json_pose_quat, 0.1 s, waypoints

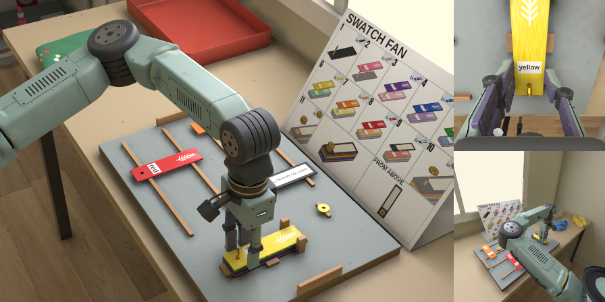R 532 -401 58, 0 0 -100, -27 -96 0, 39. Base. Camera -49 -916 903, 56 54 -63, 70 -71 1
{"arm": {"position": [0.532, -0.401, 0.058], "rotation": [0.001, -0.991, 0.134, -0.001], "gripper": 0.039}, "base": [0.000, 0.000, 0.000]}

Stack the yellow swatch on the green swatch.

{"arm": {"position": [0.532, -0.401, 0.059], "rotation": [0.002, -0.992, 0.127, 0.000], "gripper": 0.049}, "base": [0.000, -0.001, 0.000]}
